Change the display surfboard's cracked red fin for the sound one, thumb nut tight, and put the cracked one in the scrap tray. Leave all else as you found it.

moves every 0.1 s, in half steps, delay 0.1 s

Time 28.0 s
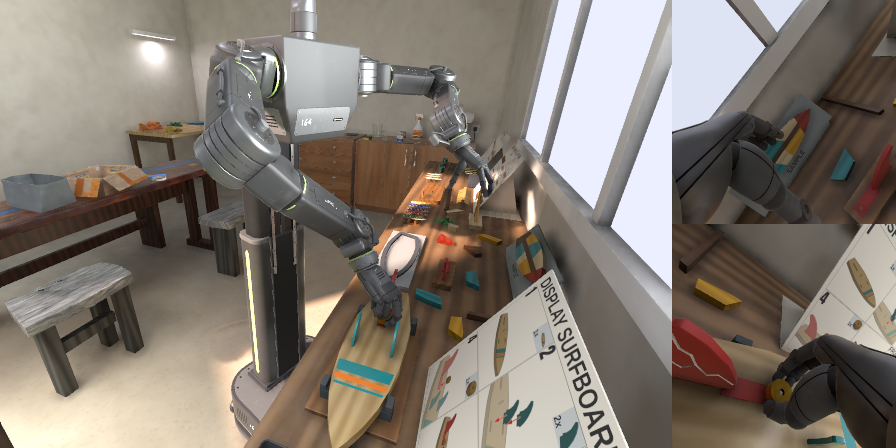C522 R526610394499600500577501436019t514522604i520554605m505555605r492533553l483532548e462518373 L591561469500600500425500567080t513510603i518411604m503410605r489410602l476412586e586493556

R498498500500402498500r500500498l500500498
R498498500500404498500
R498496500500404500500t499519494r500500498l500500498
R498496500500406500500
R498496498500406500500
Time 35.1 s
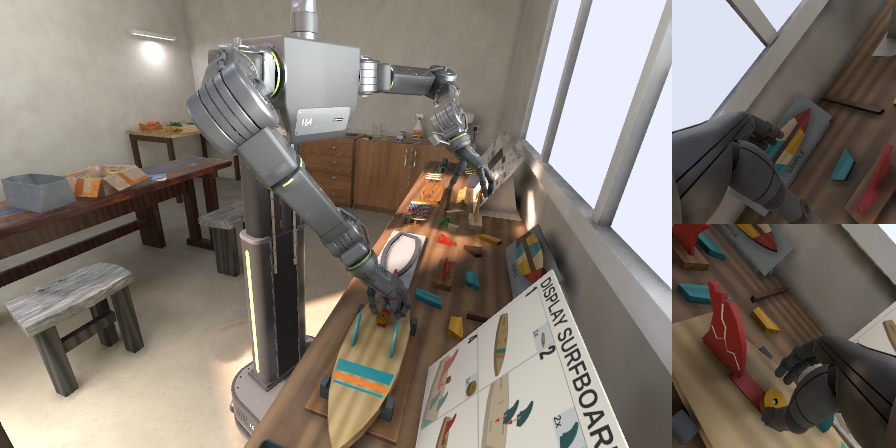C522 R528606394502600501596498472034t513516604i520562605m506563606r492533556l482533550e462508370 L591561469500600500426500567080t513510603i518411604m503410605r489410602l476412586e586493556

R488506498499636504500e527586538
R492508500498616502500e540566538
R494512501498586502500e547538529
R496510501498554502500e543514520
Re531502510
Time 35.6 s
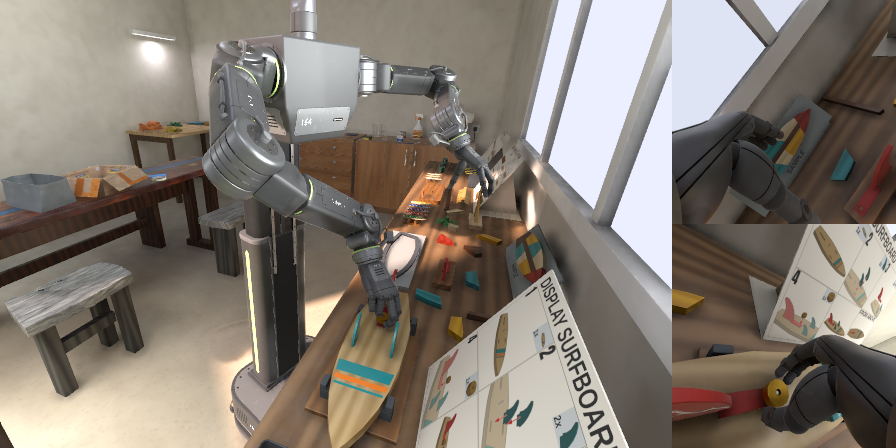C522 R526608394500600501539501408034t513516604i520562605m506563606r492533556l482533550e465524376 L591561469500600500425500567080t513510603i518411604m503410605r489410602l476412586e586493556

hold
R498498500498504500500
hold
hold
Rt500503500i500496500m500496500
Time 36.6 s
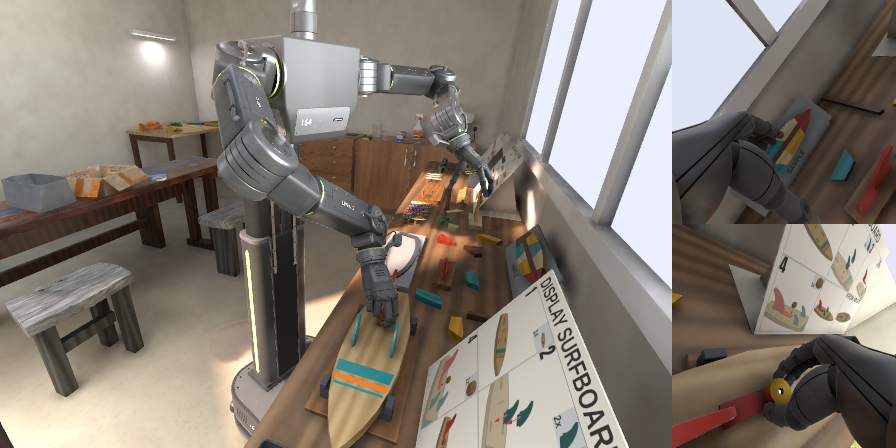C522 R526609394500600500528500404023t513521605i520557605m506557605r492533556l482533550e469524378 L591561469500600500425500567080t513510603i518411604m503410605r489410602l476412586e586493556

R498498502500468500500t500504499i500498499m499498499
R498500502500438500500t501511497i499496498m499495497r500501498l500500498e479470480
R498500502500408500500t501517496i499493498m500492497r500500497l501500498
R496498499500392500500t500514497i499494499m500494498e446462472
R496498499500390500500t500515496i499494498m500493498r500500498l501500498e433474475
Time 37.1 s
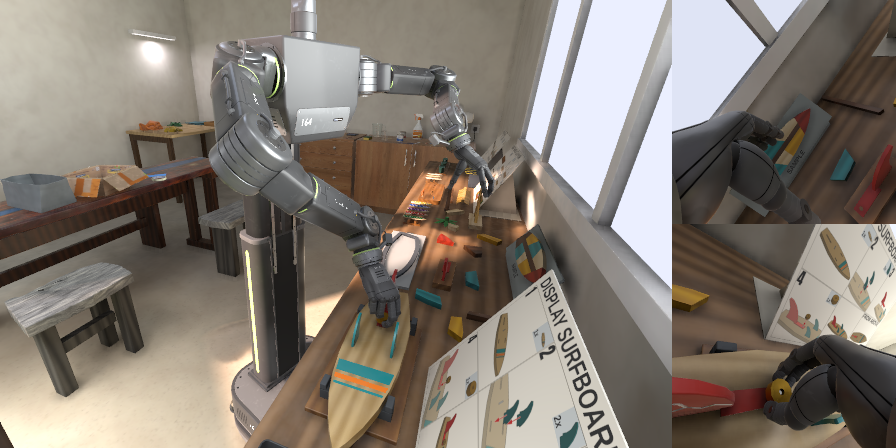C522 R526609394500600500553500415020t513522604i520554605m505555605r492534554l482533549e466521375 L591561469500600500426500567080t513510603i518411604m503410605r489410602l476412586e586493556

R496498499500394498500t500516495i499493498m500492497r500500498
R496498499500398498500t500517495i499492498r500500498l500500498e454474483
R496498499500402498500i499492498r500500498l500500498
R498498500500404500500r500500498
R498498500500404500500
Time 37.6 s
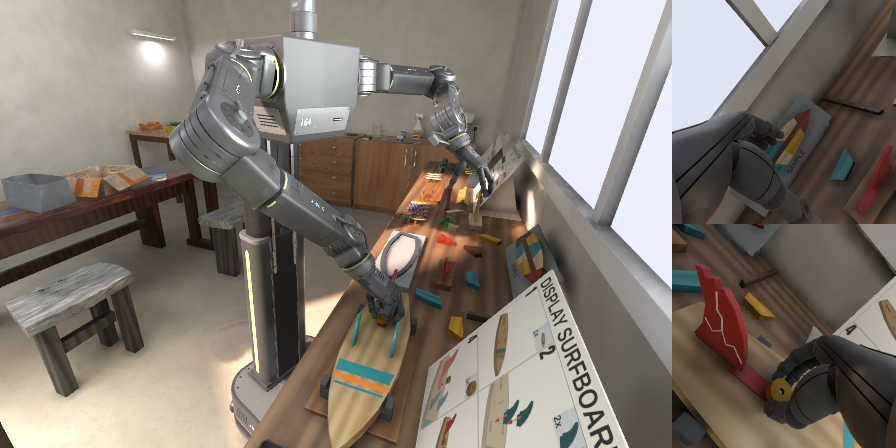C522 R526609394500600500596500474019t513523604i520554605m505555605r492533551l482533546e456515371 L591561469500600500425500567080t513510603i518411604m503410605r489410602l476412586e586493556

R498498500500404500500r500500498l500501498
R498498498500406500500
R500498498502406500500
R498498500502406500500
R500498500500404500500r500501499l500501499e558490515
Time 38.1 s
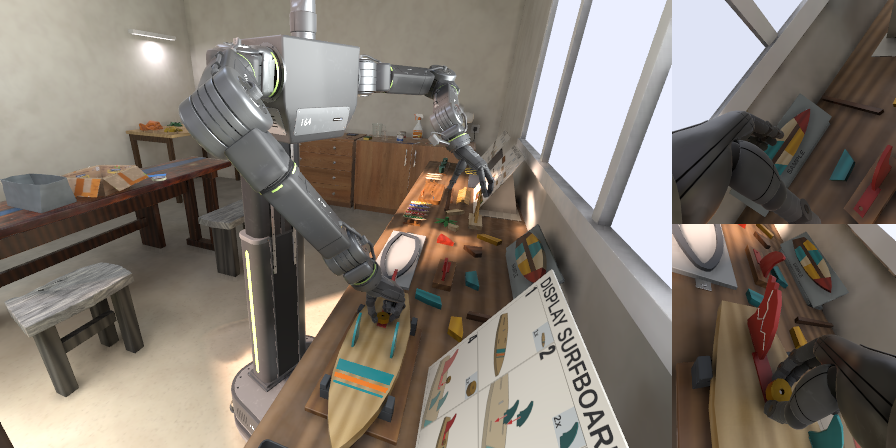C522 R526609394500600500592500540019t513523604i520554605m505555605r492533549l482534544e463506370 L591561469500600500425500567080t513510603i518411604m503410605r489410602l476412586e586493556

R500498500500404500500e546510515
R500498500500404502500e537524517
R498498500500402502500e531536520
R498498500498396502500t499517495r499501500e536546525
R498498500498390502500e547548533
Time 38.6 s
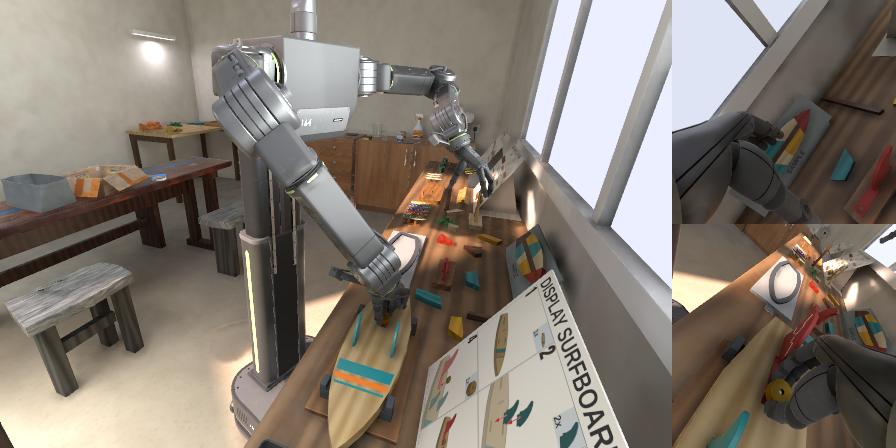C522 R526609394501600500546499589019t513523604i520554605m505555605r492534548l482535543e472508373 L591561469500600500426500567080t513510603i518411604m503410605r489410602l476412586e586493556

R498498500498380502500
R498498500498370502500
R498498502500364502500r500501499
R500498502500360502500
R500498502500360502500
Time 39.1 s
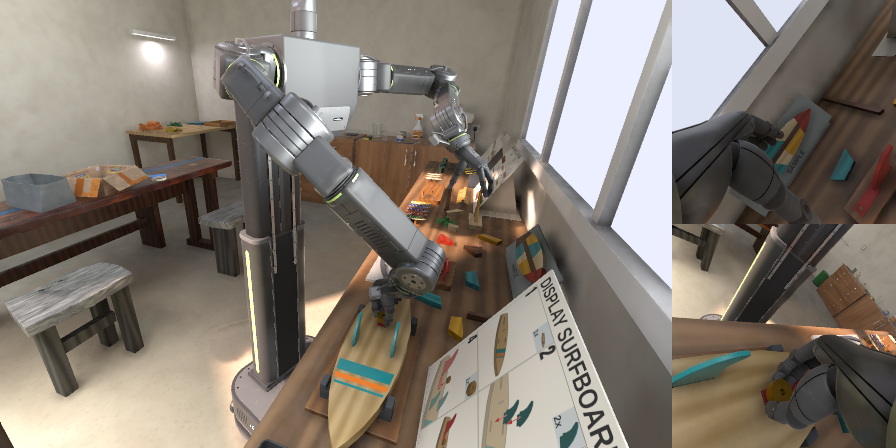C522 R526609394501600500463501593019t512523604i520554605m505556605r491535548l482535543e484515381 L591561469500600500425500567080t513510603i518411604m503410605r489410602l476412586e586493556

R500498502498358502500
R500498502498358500500
R500498502498358502500e555472541
R500498502500358502500
R498498502500358502500e533466520
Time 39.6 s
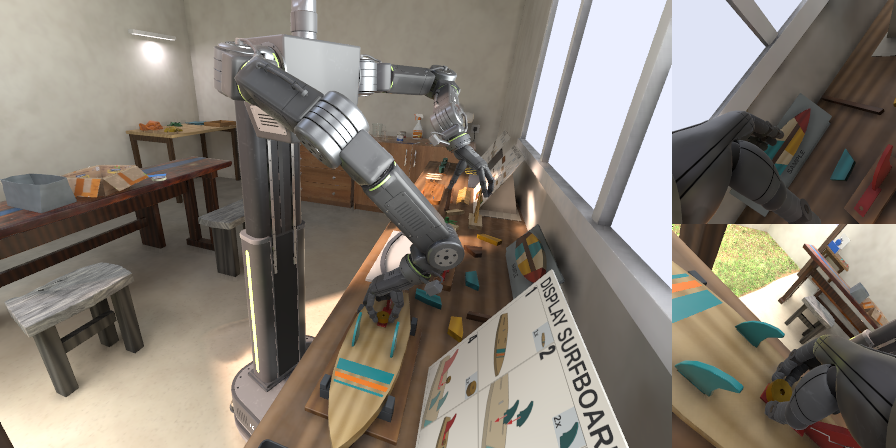C522 R526609393501600500402501519019t512523604i520554605m505555605r491536547l482535543e498513390 L591561469500600500425500567080t513510603i518411604m503410605r489410602l476412586e586493556

R496498501500358502500e517470507
R496498501500358500500t502517495e503478494
R496498501500360500500e487484481
R495498503500360500500e469494468
R497500504500358500500e446510453
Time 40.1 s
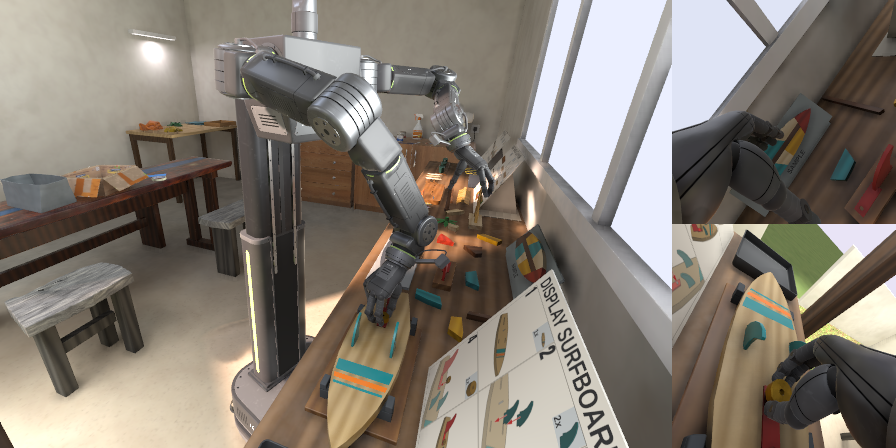C522 R526609393500600500431500428019t513522605i520553605m505555605r491536547l482535543e501507391 L591561469500600500425500567080t513510603i518411604m503410605r489410602l476412586e586493556

R499498504500360498500e440508450
R499498504500372498500
R497498504500390498500e454490463
R497498506500426498500t499517494i498493497
R497498504500460500500
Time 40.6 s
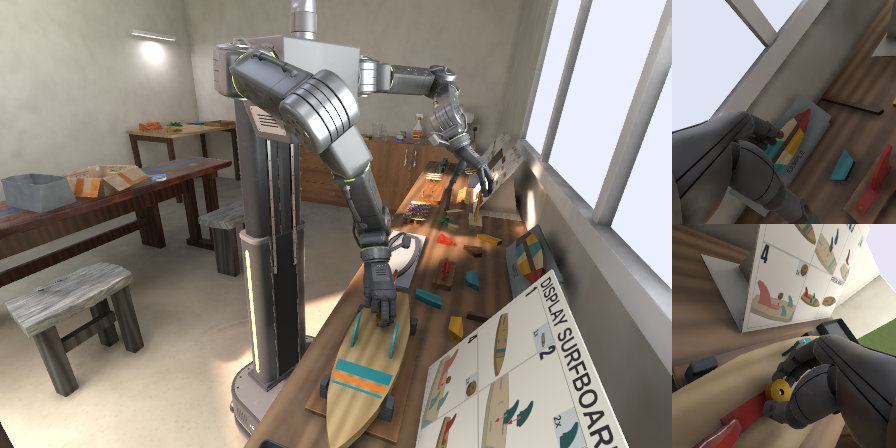C522 R526609393500600500517500401019t514522605i520554605m505555605r491536547l482535543e491506383 L591561469500600500426500567080t513510603i518411604m503410605r489410602l476412586e586493556

hold
hold
R498498502
hold
Rt500508498i499496499m500496499
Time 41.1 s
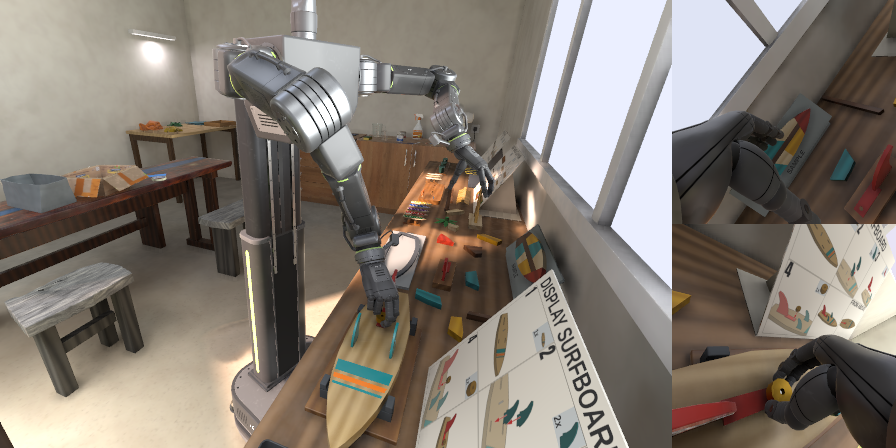C522 R526609394500600500534500406019t513523604i520555605m505556605r491536547l482535543e489506381 L591561469500600500425500567080t513510603i518411604m503410605r489410602l476412586e586493556

Rt501500500i500499500m500499500
R496496501500508498500t500499500i500501500m500501500
R494490501500520498500t500498500i500502500m500501500
R496488501500546498500t500498500i500502500m500502500
R496488499500578500500t500497500i500502500m500502500
R496492501502608500500t500495500i500505500m500505500r500500502l500500502e533518529
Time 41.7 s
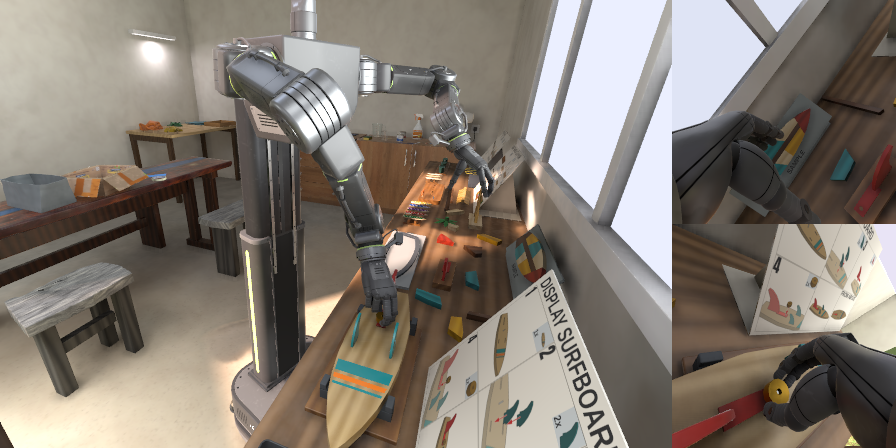C522 R526608393501600500519500402025t513520604i520558605m505558606r491536547l482535543e489506381 L591561469500600500425500567080t513510603i518411604m503410605r489410602l476412586e586493556

R498492502500630500500r500499503l500499503e544512537
R499492504500640500500r500499506l500498505e542510536
R499492504500644500500r500499505l500499503e536512533
R499492504500644500500r500500503l500500503e533508531
R498492502500646500500r500500502l500500502e524506523
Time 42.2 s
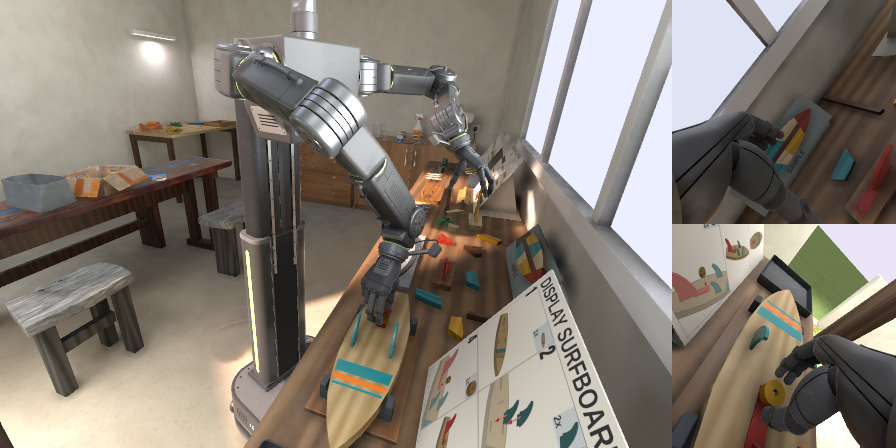C522 R526607394501600500433500426034t513516604i520562605m505563606r492534553l482533547e495509387 L591561469500600500425500567080t513510603i518411604m503410605r489410602l476412586e586493556

R500492502502646500500r500500502e513506515
R500492502502646500500e496514501
R500494500500646498500l501500501e480520488
R498496500500646500500r500499501
R498498498500646498500
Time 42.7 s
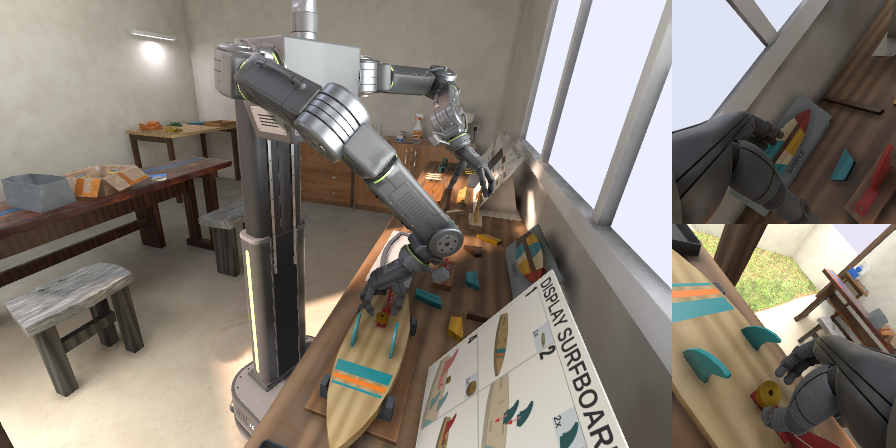C522 R526605394500600499402500520034t513516604i520562605m505563606r492534555l482533549e497511389 L591561469500600500426500567080t513510603i518411604m503410605r489410602l476412586e586493556

R496498497502646498500
R496498497502646498500
R496498497502646498500
R496498497500646498500
R496498497500646498500
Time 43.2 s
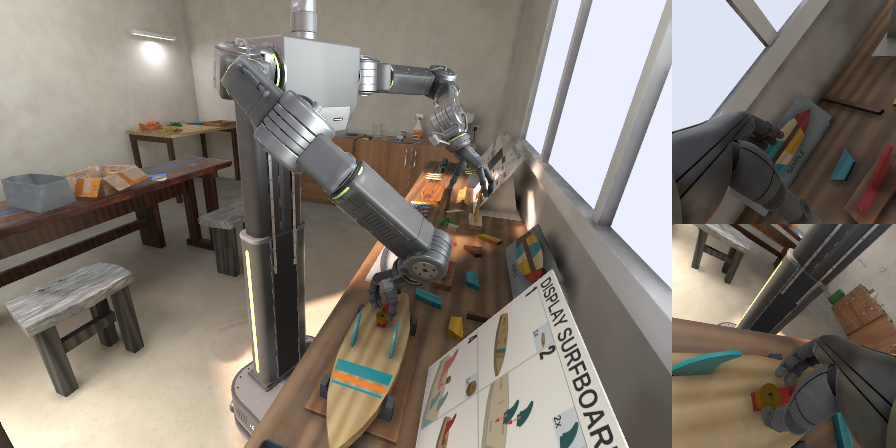C522 R526605394500600499467501594034t513516604i520562605m505563606r492533556l482533550e483514380 L591561469500600500425500567080t513510603i518411604m503410605r489410602l476412586e586493556

R496498497502646498500
R498498498502646498500
R498498500502646498500
R498500502500646498500
R499500504501642496500
